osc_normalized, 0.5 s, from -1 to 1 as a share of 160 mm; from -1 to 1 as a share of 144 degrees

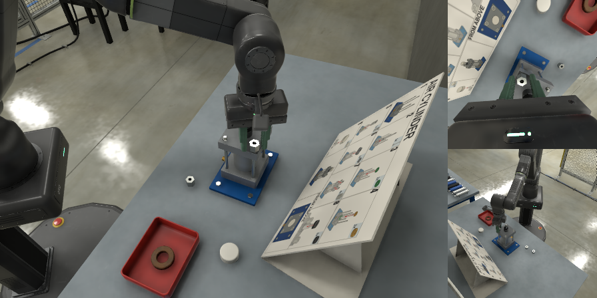R 644 -189 158, 0 0 -100, -99 13 0, 31. Base. Camera 501 -616 660, 12 64 -76, 97 -23 -4

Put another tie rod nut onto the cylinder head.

[0.049, 0.060, 0.251, 0.000, 0.000, 0.027, 0.43, 0.000, 0.000, 0.000]
